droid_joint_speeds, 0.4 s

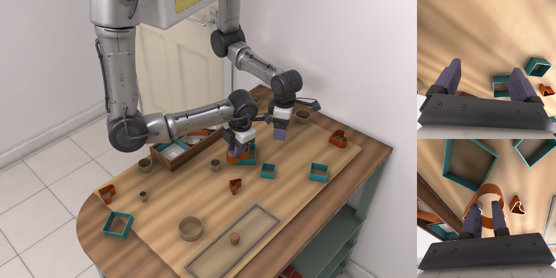R joints 1 16 -53 107 15 -98 -17, 247 -56 105, -9 -1 -100, 95 -31 -8, 21. L joints -9 4 -22 105 0 -94 42, 312 120 100, 1 -1 -100, 33 -94 1, 82. Torso joints 613. Base. Camera 720 -802 928, -46 59 -66, 81 59 -3

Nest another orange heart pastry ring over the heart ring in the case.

[-0.37, 0.11, -0.36, 0.28, -0.44, 0.12, 0.16, 0.76, 0.42, 0.09, 0.41, -0.45, 0.25, 0.05, -0.05, 0.13, 0.000, 0.000, 0.000, 0.000]
